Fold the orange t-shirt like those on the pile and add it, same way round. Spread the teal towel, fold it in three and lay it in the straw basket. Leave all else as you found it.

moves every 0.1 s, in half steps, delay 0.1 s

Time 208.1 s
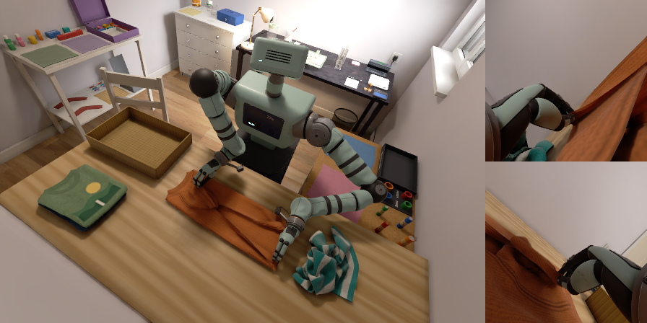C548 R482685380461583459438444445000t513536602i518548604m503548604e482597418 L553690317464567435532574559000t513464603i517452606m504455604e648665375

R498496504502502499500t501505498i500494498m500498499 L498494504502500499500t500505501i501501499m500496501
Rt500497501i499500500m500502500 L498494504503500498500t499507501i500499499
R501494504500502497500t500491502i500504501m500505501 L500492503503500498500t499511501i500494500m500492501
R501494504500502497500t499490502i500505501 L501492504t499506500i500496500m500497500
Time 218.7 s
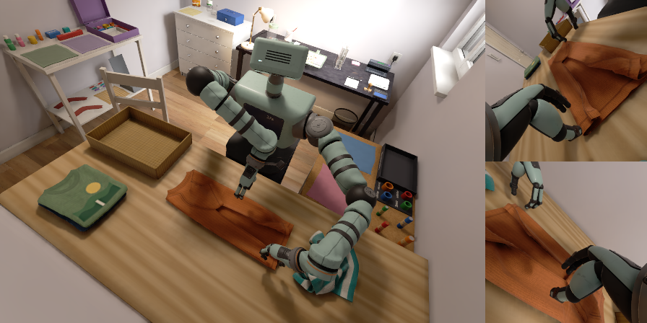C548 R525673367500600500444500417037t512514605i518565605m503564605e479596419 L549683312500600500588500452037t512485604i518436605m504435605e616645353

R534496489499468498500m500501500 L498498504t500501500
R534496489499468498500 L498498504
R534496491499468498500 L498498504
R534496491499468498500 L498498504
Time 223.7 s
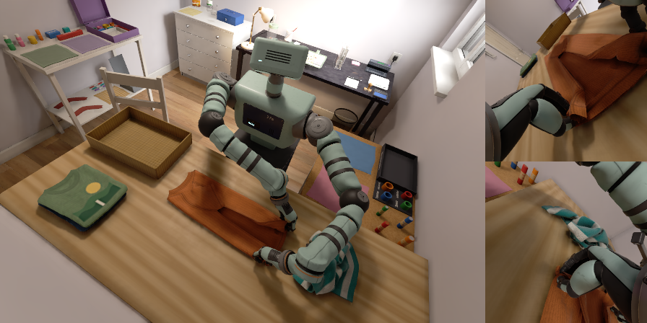C548 R565693350501600499566499425007t514534600i518551603m503557603e489629406 L544693314500600500588501452008t514467600i518448603m503445603e613651352

R496500505t500497502 L496500505t499503502i500500501m500501501
R496500505m500498501
R496500505t500497501i500501501 L498502504t500502501m500501500
R496500505t500499500i500500501 L496502505m500502500
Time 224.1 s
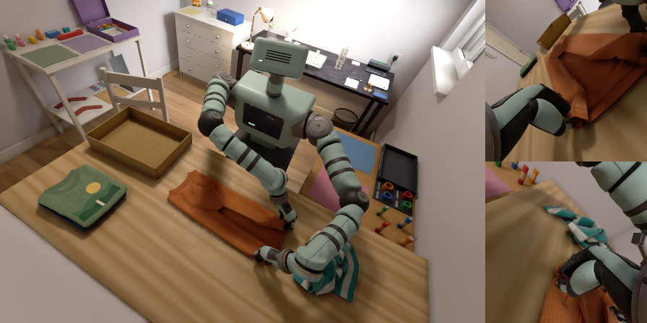C548 R564693351501600499566499425010t513531603i518551604m503556604e488628406 L544693314500600500588500452009t513469602i518450604m503446604e613651352

R496500505t500504499i500497500m500497500 Li500500501
R495502506t501508498i500495499m500496499 L497502502t500498500i500501500m500502500
Rt501513495i499491497m500494498 L495502504t501491497i500505498m500503499
R496500505t501513495i499492497m501494498 Lt501485495i500509497m500505499
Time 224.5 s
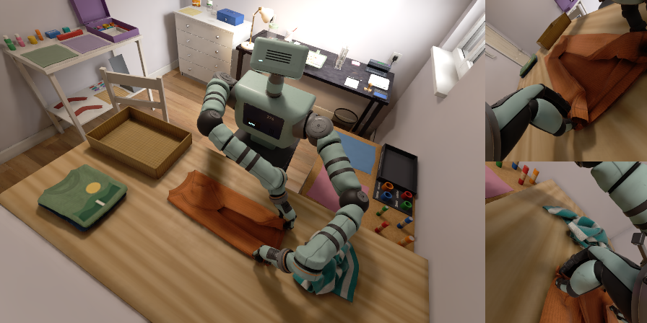C548 R564693351501600499566499425005t514533602i518549604m503553604e488628406 L543693314500600500588500452008t513470603i518451604m503448604e613651352

R496500505i499492497 L495502504t501486495m500505499
R496500505i500492497
R498500507t502512495m500495499 L496502505t501487495i499510497m500503499
R496500508i500491497 L496502505m500503499
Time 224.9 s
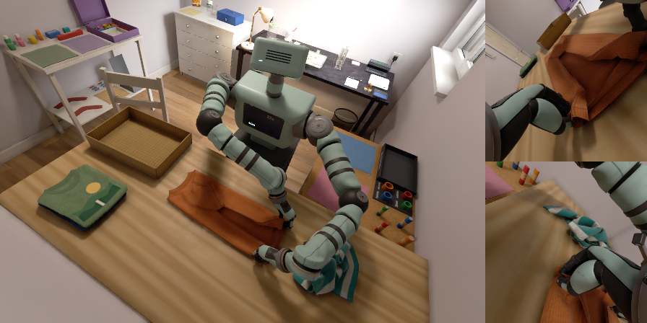C548 R564693352501600499566499425003t513534602i517548604m504551604e487628406 L543693315500600500588500452003t514467602i518452604m503452603e613651352

L496502505t501486494i499510496
R495502504 L495504504t501485494i499510496m500503499
R495502504t501513495m500495498 L495504504
R496502505 Lm501503499
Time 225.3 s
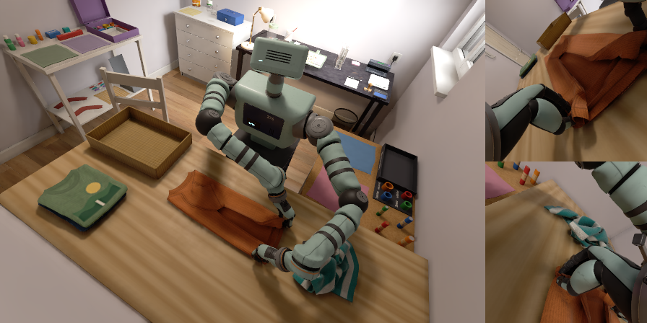C548 R563693352501600499566499425002t513534602i518548604m504551604e486628407 L542693315500600500588500452002t514467603i518452604m503453603e612651352

R496502505i499490496 Li499511496
Rm500494498 Lm501504499
hold
Ri500490496 Lt502484494
R498500501 L498502501
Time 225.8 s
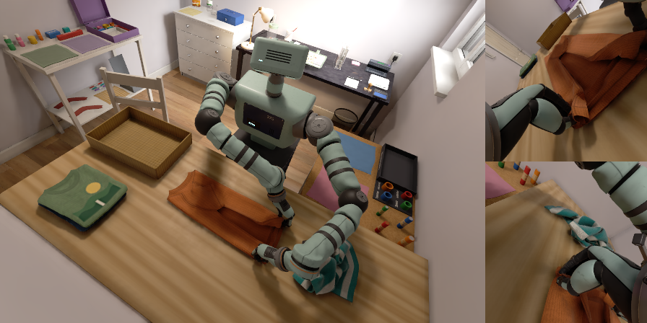C548 R563693353501600499566499425002t513535602i517548604m503551604e486627407 L542693315500600500588500452002t513468603i517452604m504453604e612651352

R497488502503502500500 L497490502497500500500
R494472505 L495476504496500498500i500512495m500504498
R489456509502504499500t502514494 L495458506496500498500t501484493e499474496
R486442511502506499500 L491444512494500499500e499468496
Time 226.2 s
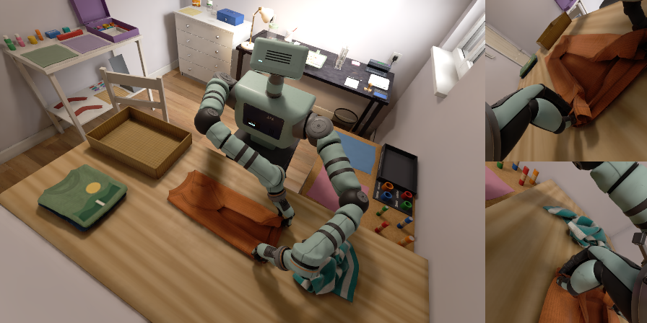C548 R562689353501600501565500424002t513534602i517548604m503550604e484624407 L541690315501600499588499452001t514467603i517452605m504454604e613648352

R482440516502504499500 L487440515493500498500
R478442517502504499500 L482442516493500498500
R471448518503506500500 L474448518493500498500
R465450517504506499500 L465450520494502499500
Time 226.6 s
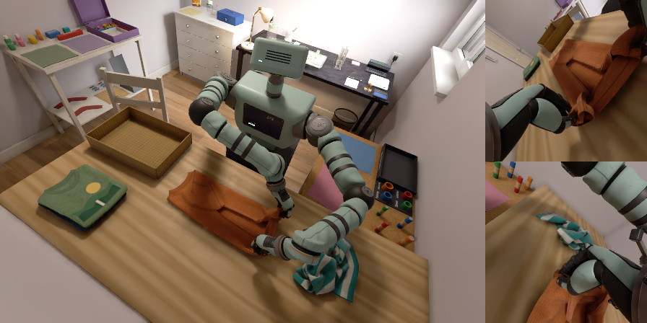C548 R557677356502600502562500422002t513534602i517548604m503550604e479615410 L538678318502600493588495452001t514467603i518452605m504454604e612641351

R462454519503506498500 L462454522494502499500
R460458523502504499500 L460458526493500498500
R457462526503504500500 L458460528493500498500
R455464527503506500500 L455464530494500499500
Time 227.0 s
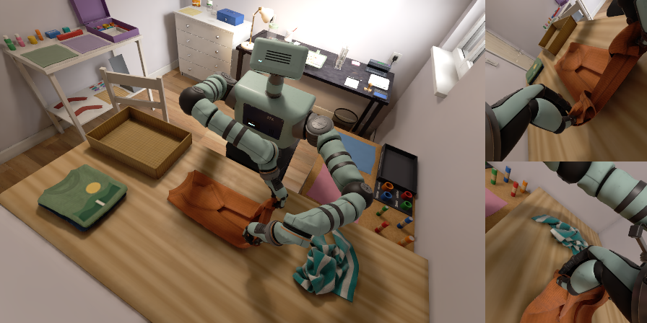C548 R549667360503600504559501419002t513534602i517548604m503550604e470609415 L529668322504599488587491452001t514467603i518452605m504454604e607637350

R454468528502506499500 L452468530494500499500
R449472529503504498500 L452472530494500499500
R449478529504504499500 L451478531494502499500
R449484529503504500500 L449482532494502499500
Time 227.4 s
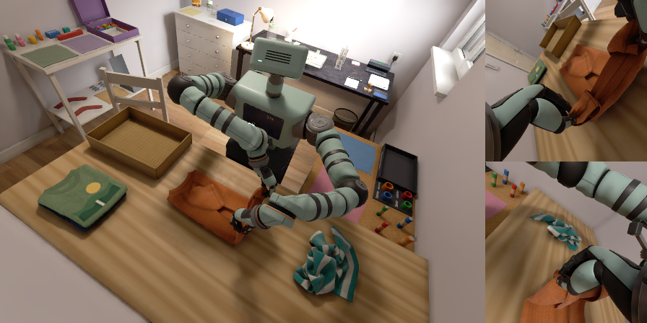C548 R540662365504600505556502417002t513534602i517548604m503550604e462605420 L520662327504599485587489453001t514467603i518452605m504454604e601634350

R449486529503504500500 L449484532493500498500
R449486529503504500500 L449486532494500499500
R454490528503504500500 L453488531494500499500
R458492525503504500500 L460492526
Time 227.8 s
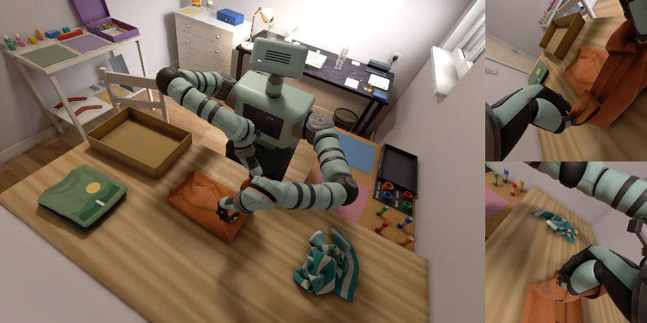C548 R528659371504600506554503416002t513534602i517548604m503550604e452603427 L509659334505598481587486453001t514467603i518452605m504454604e592631350

R469494519 L469494519497500500500
R480498513502502499500 L480496513497502500500
R492498509 L492498509
R498496504501500502500
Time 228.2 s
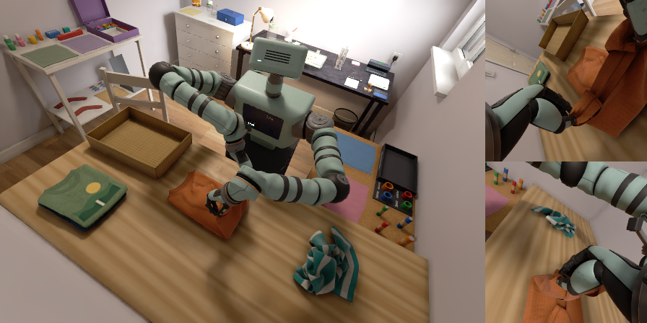C548 R521658375505600508552504414002t513534602i517548604m503550604e446603432 L501659338506597478586484453001t514467603i518452605m504454604e586630350

hold
hold
R501498502
hold
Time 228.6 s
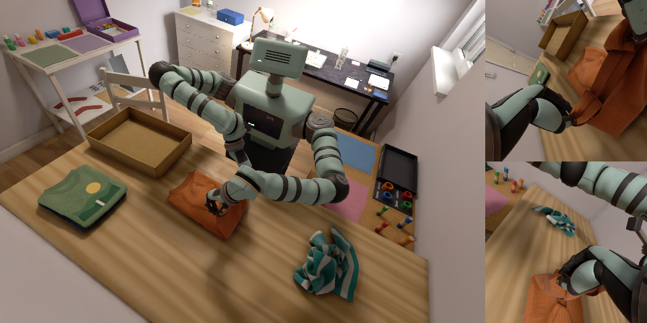C548 R521658375504600508552505415002t513534602i517548604m503550604e446603433 L501659338506597478586484452001t514467603i518452605m504454604e586630350

hold
R501498502
hold
R501498502
L500496503
hold
R494498505 L495498506
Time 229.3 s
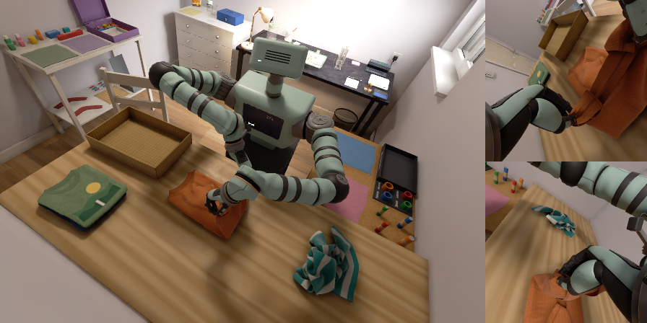C548 R521658375504600508552505414002t513534602i517548604m503550604e446603432 L501659338506597478586484452001t514467603i518452605m504454604e586630350

R481498512500502500500 L483498514497500500500
R468500520502504499500 L468500520496500498500
R456504529502504499500 L454504528493500498500
R448508531502504499500 L447506533
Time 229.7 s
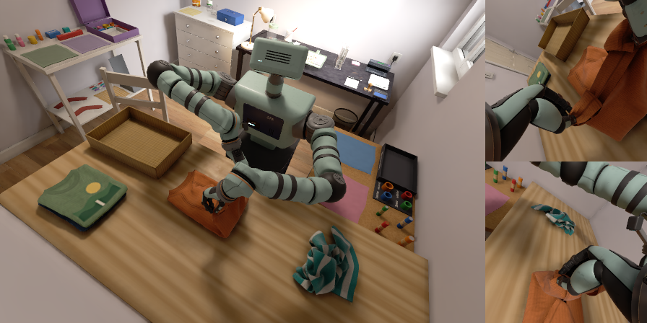C548 R517659377505600509550505414002t513534602i517548604m503550604e442604435 L498659340507597477586482453001t514467603i518452605m504454604e582630351

R448510531503504500500 L449508532494502499500
R451514528503504500500 L451512531493502498500
R452516527503506500500 L453516531493500498500e449498516
R454520528504506499500 L455522530494500499500e457502516
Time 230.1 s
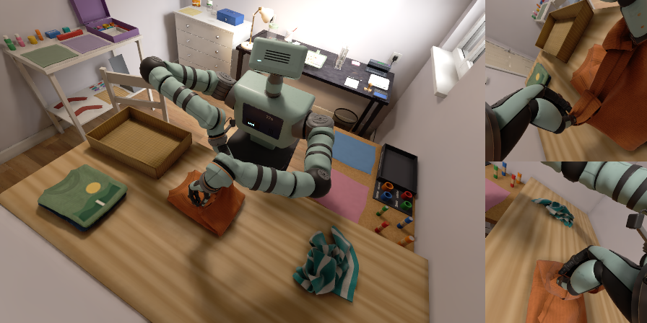C548 R505661383506599510548506412002t513534602i517548604m503550604e434606445 L486662346508596472586479453001t514467603i518452605m504454604e571630353

R455526527504504499500 L456526529493502501500
R458532525503506500500 L458532528492502499500
R462536522503506500500 L461534525492502499500
R468538520503504500500 L469536522494502499500
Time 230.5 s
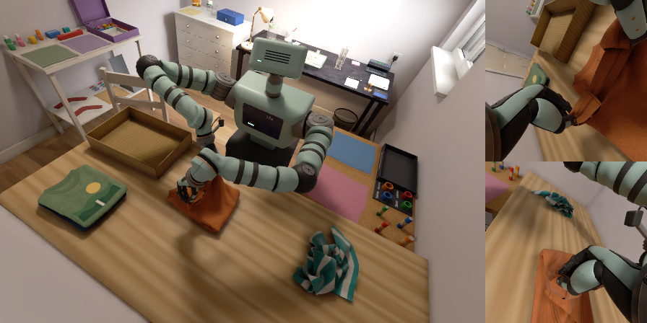C548 R495668389507599512544507410002t513534602i517548604m503550604e428610454 L475668352510594467585475454001t513467603i518452605m504454604e562631357

R474536515503504500500 L477536516494500499500
R483530511503504500500 L484532512494500499500
R491522507503504500500 L490522510
R496514505 L496512505497502500500
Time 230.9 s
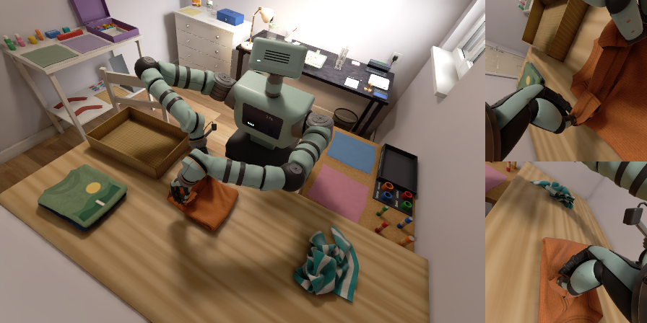C548 R488676392508599513541509409002t513534602i517548604m503550604e424614458 L469677356511592463584472454001t513467603i518452605m504454604e555635360

L501504504
hold
hold
hold
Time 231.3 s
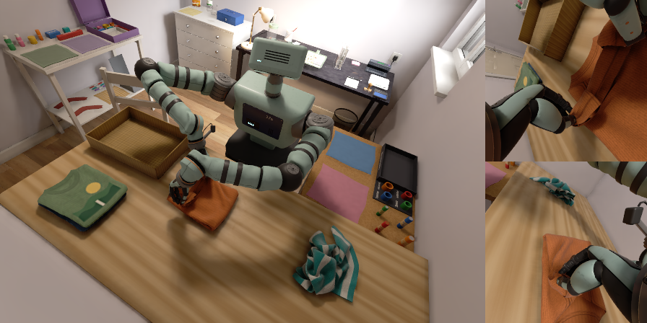C548 R488678393508599514540510409002t513534602i517548604m503550604e424615459 L468679357511592462584471454001t513466603i518452605m504454604e554636361

hold
hold
R504496499 L506496498
hold
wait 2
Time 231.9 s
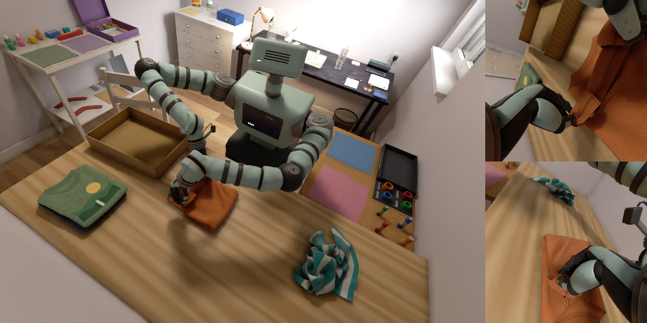C548 R488678393508599514540510409002t513534602i517548604m503550604e424615458 L469679356510592462584471454001t513466603i518452605m504454604e555636361

hold
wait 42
R498502504500502500500 L498500504497500500500
R493506508 L493506511495500496500
R487510510500502500500 L487512515491502495500
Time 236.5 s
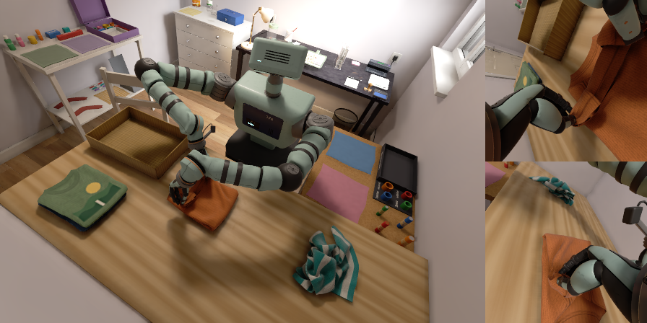C548 R487679393508599514539510409002t513534602i517548604m503550604e423615459 L468680357512591460584469454001t513466603i518452605m504454604e553636362

R483514514501504502500 L482516519488502494500
R483516514503504500500 L481516518488502494500
R485518514503504500500 L482518516488504494500
R487518513501504502500 L485516514491502495500
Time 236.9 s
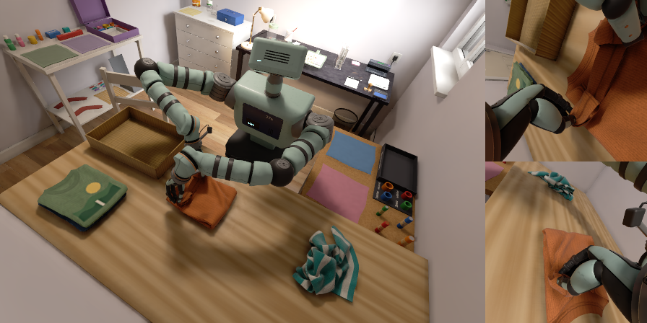C548 R483683395509598515537511408002t513534602i517548604m503550604e422617462 L463683360515587453581462456000t513466603i518452605m504455604e548636365

R489514511500504500500 L488514514493502498500
R493510508500504500500 L491510512494502499500
R496506505 L495504506
R500502503 L500500503499500498500
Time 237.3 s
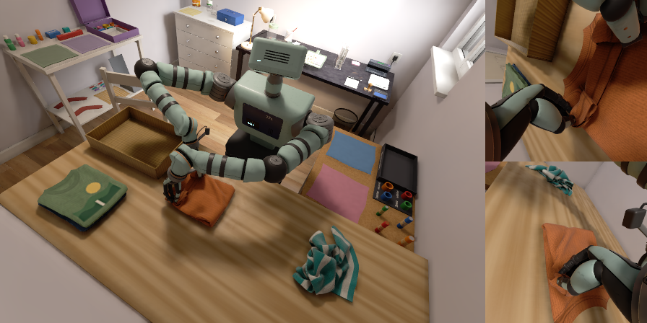C548 R480686397509598515534511407002t512534602i517548604m503550604e421619465 L460687362516584449580458457000t513466603i518452605m504455604e544637369

Ri500490496
hold
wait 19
L504496502501500502500
Rt502512496i499491497 L506496501t502485494
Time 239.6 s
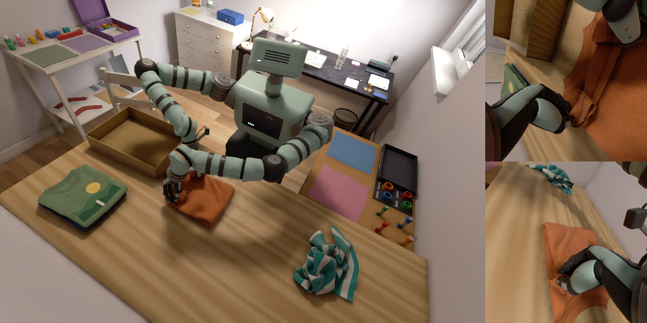C548 R480687398509598515534511407002t513534602i518548604m503550604e421619465 L460687362517584448579457457000t513466603i518452605m504455604e543638370

Rt501509497i499493498m500496499 L506496501501500504500t501489496i499509497m500501500
Rt501508497i499494498 L507496502502498506500t500499500i499501499m500497501
R503496500t501504499i500497499m500498500 L507496502502498506500t500508501i500496500m500493501
Rt501498500i500501500m501500500 L506496501502498506500t500507501m500494501
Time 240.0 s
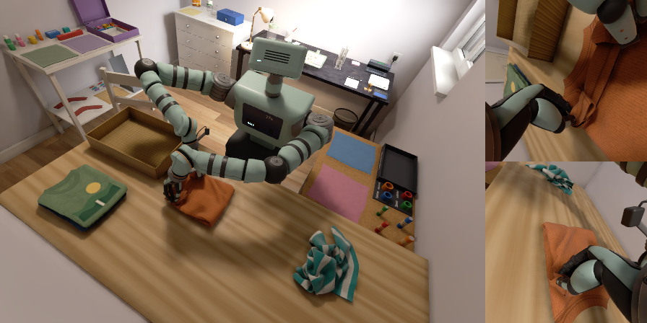C548 R480687398509598515534511407003t512534603i517548604m503550605e421619465 L461687362515585449581460457001t513466603i518452605m504454604e544638368

Rt500490502i500508501m500505501 L506496501502498506500t500512501i500492501m499491501
Rt500492501i500505501m500502500 L507496502t500505501i500496501m500496501
R502496499t500488501i500509501m500508500 L507496502501498504500t500507500i500493500m500493500
R500496500t500497500i500502500m500502500 L505496504503498508500t500502500i500498500m500498500
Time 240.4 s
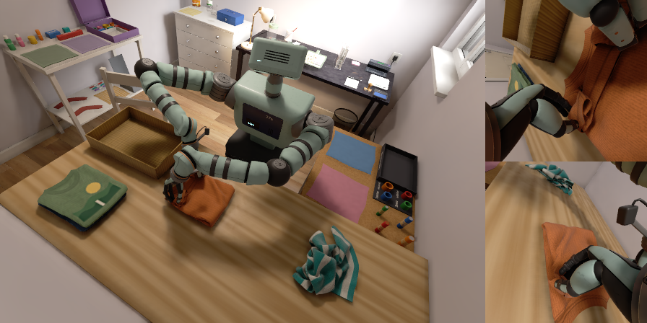C548 R480686398509598515534511407013t513527604i517553605m503553605e421619465 L461687362512586451583464457018t513476604i518445605m503445605e547638366

R495498504498504501500t500494500i500506500m500507500 L499496508506496511500t500505500i500495500m500496500
R486498508498508504500t500499500i500502500m500501500 L490496513505492514500t500502500i500498500m500498500
R471498515498508504500t500495500i500505500m500504500 L477498523506490518500t500504500i500497500m500497500
R459498516497510502500t500498500i500502500m500501500 L469498532506488521500
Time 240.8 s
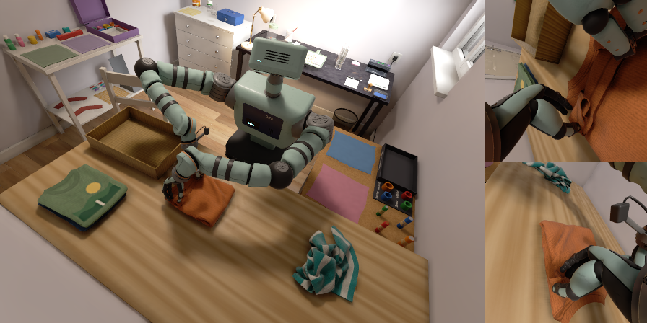C548 R478686398508599514531511406024t513521604i517558605m503558605e421619467 L460687364507588454587472460026t513480604i518441605m504441605e548639365

R461498515498510501500t500497500i500503500m500503500 L472498529506488521500i500498500m500498500
R470496513498510504500t500498500 L482496522509488521500t500503500i500498500m500498500
R484490505498514504500t500497500i500503500m500503500 L494490512509488521500i500498500m500498500
R496482498496516505500i500502500 L504482505508488519500t500503500i500498500m500497500
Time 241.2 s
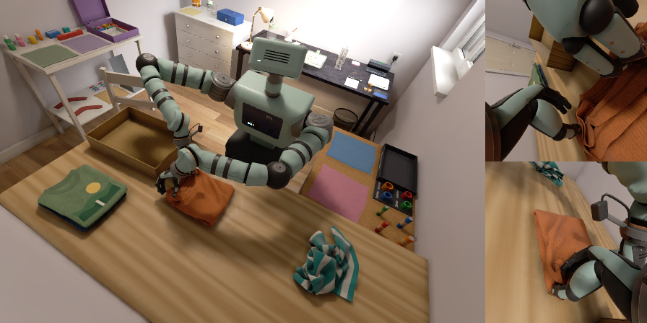C548 R469686401507599511523509403031t512518604i518561605m503561605e419618476 L453687371496592460594490468032t513483604i518438605m504438605e549642365

R499470498496516505500t500497500i500502500m500503500 L508470501509488518500i500498500
R500460500496516505500i500502500 L510460500508488517500t500502500i500498500m500498500e522488486
R501456502496516505500t500497500i500502500m500502500 L510456500507488515500i500498500
R501456502495514504500i500502500m500502500 L510456500505490514500t500502500m500499500
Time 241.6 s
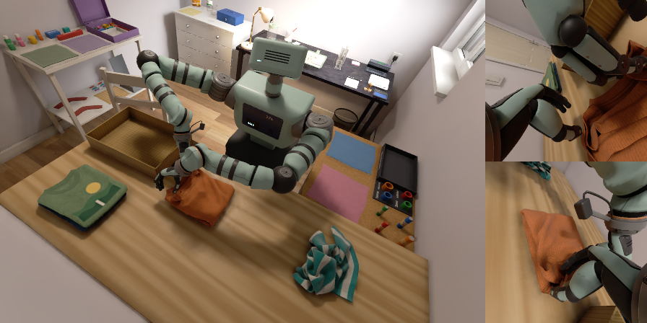C548 R468681401505599508511508401036t512515604i518563606m503564605e420616478 L454681371488593464597503476037t512485604i518436605m504436605e552641362

R503466500497510502500 L510466500506492511500m500499500
R502474499500506503500 L507474499503494508500
L504486499
R503494500
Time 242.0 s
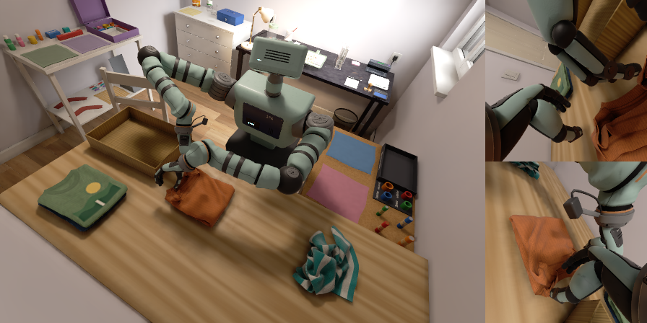C548 R468674401504600506503506400039t512513604i518565605m503566605e421613479 L455674371483593467598512483039t512487604i518435605m503435605e556639360

hold
L504496502
hold
Li500499500m500499500
L512494493503496500500
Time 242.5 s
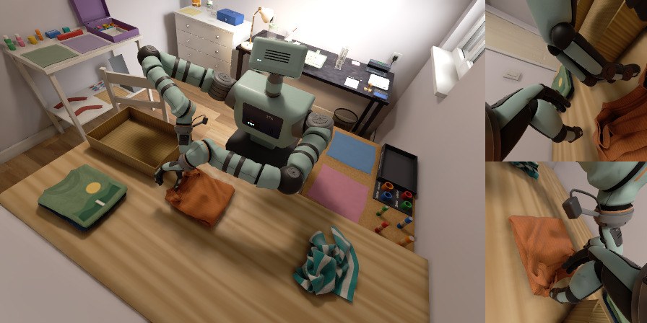C548 R468673401504600506503506400039t512513604i518565605m503566605e421613479 L455673371482593467598512483039t512487604i518435605m503435605e556639360

L526490482506492501500t500501500
L545488470510486500500t500502500i500498500m500499500
L562484459514480499500t500501500i500499500
L570484453517476499500t500502500i500498500m500498500
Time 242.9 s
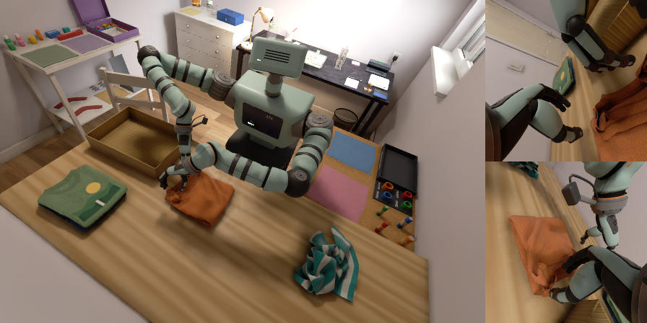C548 R468673401504600506503506400039t512513604i518565605m503566605e421613479 L464671364486595472599513494042t512488604i518433605m503433605e564638356

L569486452517476499500t501501500i500499500m500499500
L569490452516476498500t501503500i500497500m500497500
L570492453516476498500t500501500i500499500m500499500
L570494453513478497500t500503500i500497500m500497500
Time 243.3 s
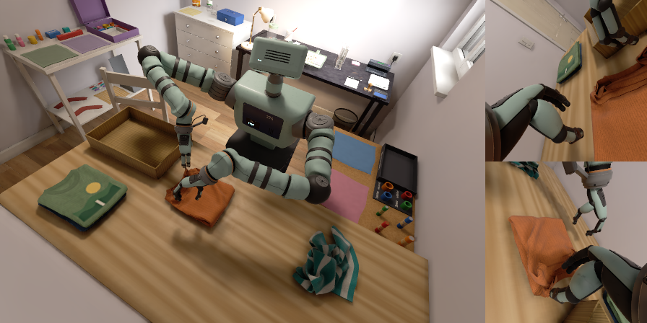C548 R468673401504600506503506400039t512513604i518565605m503566605e421613479 L477670355490598481598512512046t513490604i518432605m503432605e575637352

L569496452512482496500t500501500i500499500m500499500
L569500452512482496500t500503500i500497500m500497500
L570502453512482496500t500501500i500499500m500499500
L568504454511484494500t500503500i500497500m500497500
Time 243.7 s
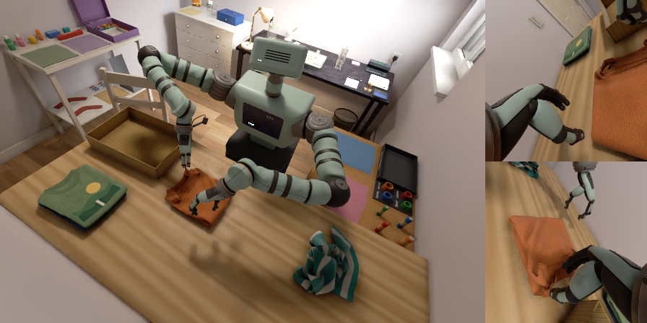C548 R468673401504600506503506400039t512513604i518565605m503566605e421613479 L493670344494599490596508528050t513492604i518429605m503429605e589636350

L568506454509484495500t500501500i500499500m500499500
L564506458509484495500t500503500i500497500m500497500
L556508461509486495500t500501500i500499500m500499500
L544506471506488498500t500502500i500498500m500498500
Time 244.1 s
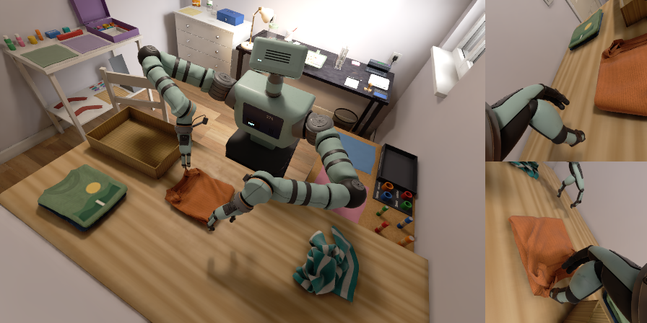C548 R468673400504600506503506400039t512513604i518565605m503566605e421613479 L508672333499600498591502541055t513494604i518427605m503427605e604635350

L531504481503492498500
L517500489503496498500
L506498498t500501500
hold
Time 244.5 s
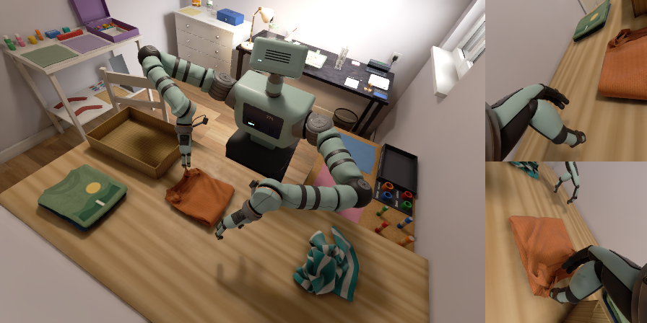C548 R468673400503600506503506400039t512513604i518565605m503566605e421613479 L513673330500600500590500544056t513495604i518426605m503426605e607635350

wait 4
L500496503
hold
hold
hold
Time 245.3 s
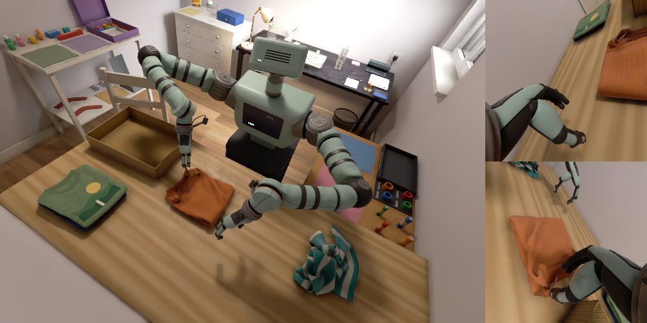C548 R468673400503600506503506400039t512513604i518565605m503566605e421613479 L512673330500600500590500544057t513495604i518426605m503426605e607635350

R504496502500502497500
R510496500501504492500e500496497
R520496500501508482500e502496496
R532492498505516471500e499500493
R542486495508522458500e498502491
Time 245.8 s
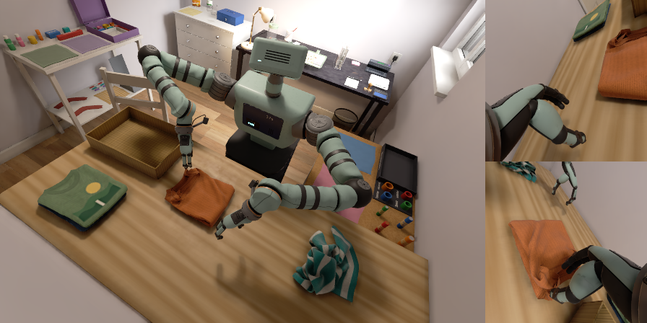C548 R470673400511599507500507400039t512513604i518565605m503566605e421612479 L512673330500600500590500544057t513495604i518426605m503426605e607635350

R552478492511528446500e499506488
R560468486515536435500e499504486
R564458481518544425500e501504484
R563446474523550416500e499504486
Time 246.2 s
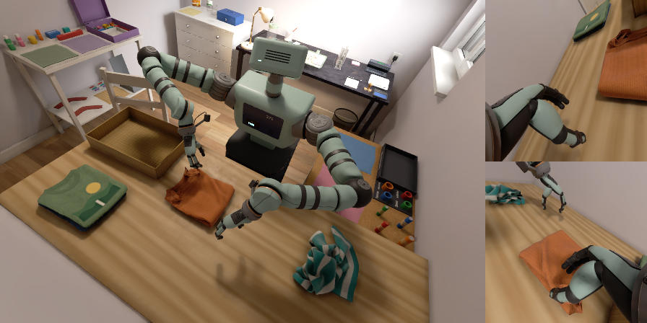C548 R483668398551586508483520403039t512513604i518565605m503566605e421613477 L512673330500600500590500544057t513495604i518426605m503426605e607635350

R556432461530554405500e498510481
R546418452536560396500e498510481
R529410442544566387500e501508479
R507406431552568381500e500506480
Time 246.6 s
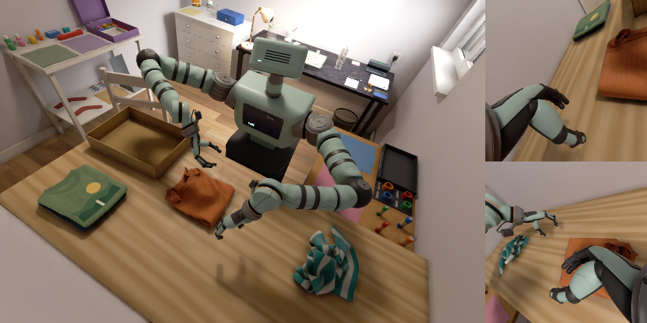C548 R496652389595531490473558423039t512513604i518565605m503566605e421614473 L512673330500600500590500544057t513495604i518426605m503426605e607635350

R485410423555568376500
R463420420561570369500
R443440420564570364500
R425464424567568362500
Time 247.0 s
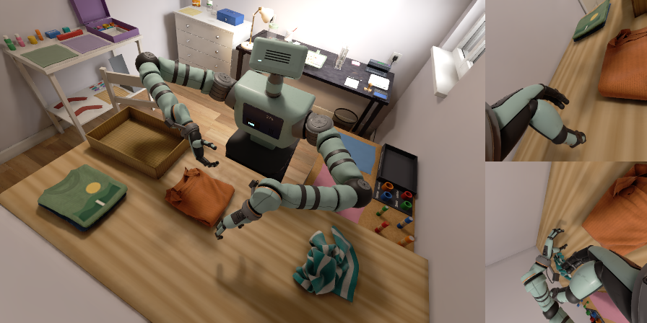C548 R493631370569461439518591463039t512513604i518565605m503566605e421615468 L512673330500600500590500544057t513495604i518426605m503426605e607635350

R417490433566566360500
R417514445563568360500
R424538461561568364500e505508471 Le497500500
R434556478558566369500e505506474
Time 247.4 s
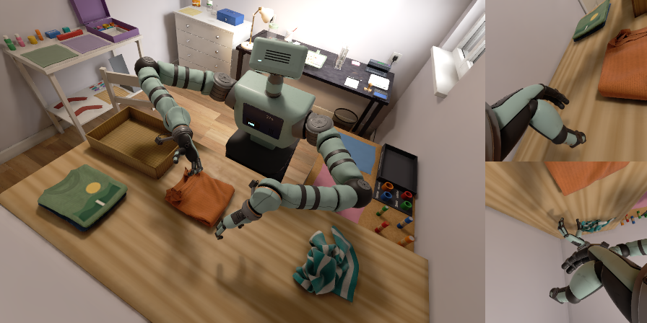C548 R472629353483476405585546473039t512513604i518565605m503566605e422617463 L512673330500600500590500544057t513495604i518426605m503426605e607635350

R447564493554568377500e505508474
R464570505550568388500e506508472
R478572517547568398500e506508475
R491564525543566408500
